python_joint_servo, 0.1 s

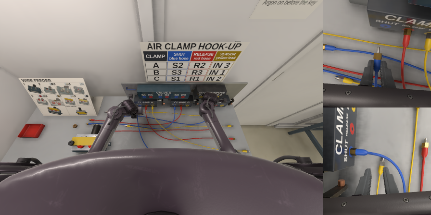R joints 4 14 -13 88 39 -85 56, 486 -330 82, 11 -28 -95, -99 -15 -7, 22. L joints -2 15 -13 99 -36 -74 56, 466 174 82, 28 1 -96, 7 -100 1, 13. Torso joints 934. Base. Head 0 60. Camera 122 0 778, 50 0 -87, 0 -100 0
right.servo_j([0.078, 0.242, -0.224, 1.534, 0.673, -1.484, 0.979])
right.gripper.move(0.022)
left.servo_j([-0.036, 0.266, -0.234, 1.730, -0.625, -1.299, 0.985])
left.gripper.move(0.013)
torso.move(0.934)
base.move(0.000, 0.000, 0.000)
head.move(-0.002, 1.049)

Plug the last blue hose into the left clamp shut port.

right.servo_j([0.110, 0.237, -0.259, 1.477, 0.750, -1.493, 1.072])
left.servo_j([0.052, 0.269, -0.280, 1.615, -0.616, -1.254, 0.941])
left.gripper.move(0.000)
head.move(-0.004, 1.046)
